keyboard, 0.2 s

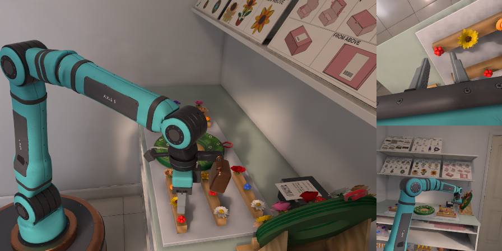R 5 550 621, 0 100 0, 0 0 100, 37. Base. Camera 1499, 2 46 89, 100 -4 0

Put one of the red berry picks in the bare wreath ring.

> f8
